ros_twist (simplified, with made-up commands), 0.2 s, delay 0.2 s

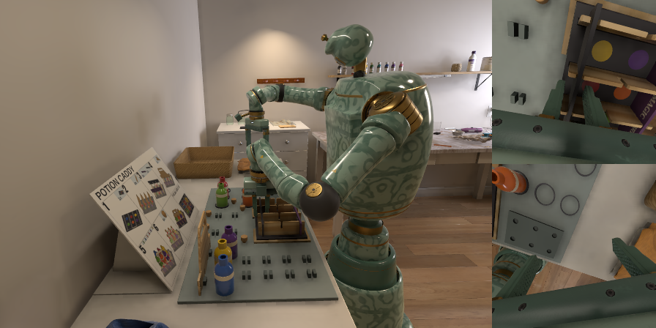R 413 -214 205, 0 0 -100, 57 -82 0, 110. L 418 117 56, 0 0 -100, -100 1 0, 28. Base. Camera 470 970 496, -1 -95 -30, -100 1 -3

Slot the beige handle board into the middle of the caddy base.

right_twist: {linear: {x: 0.000, y: 0.000, z: 0.000}, angular: {x: 0.00, y: 0.00, z: 0.00}}
right_gripper: {position: 0.110}
left_twist: {linear: {x: 0.022, y: 0.030, z: 0.172}, angular: {x: 0.00, y: 0.00, z: 0.00}}
left_gripper: {position: 0.028}
cmd_vel: {linear: {x: 0.000, y: 0.000}, angular: {z: 0.00}}
